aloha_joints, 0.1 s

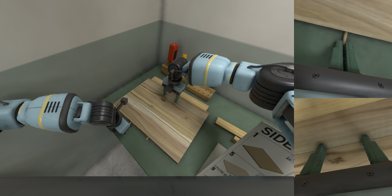R joints 115 19 -107 67 -85 73 -90, 607 -140 28, 0 0 -100, -68 -74 0, 70. L joints 102 40 -99 123 55 -67 48, 430 101 16, 25 -22 -94, -67 -75 0, 4. Torso joints 405. Base. Head 0 50. Camera 189 0 516, 64 0 -77, 0 -100 0
[1.777, 0.706, -1.733, 2.148, 0.962, -1.169, 0.830, 0.04, 2.000, 0.338, -1.875, 1.171, -1.482, 1.266, -1.572, 0.63, 0.405, 0.000, 0.000, 0.000, -0.001, 0.874]

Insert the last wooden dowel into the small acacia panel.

[1.780, 0.691, -1.728, 2.127, 0.974, -1.168, 0.821, 0.00, 1.981, 0.337, -1.882, 1.166, -1.495, 1.239, -1.572, 0.63, 0.404, 0.000, 0.000, 0.000, 0.000, 0.873]
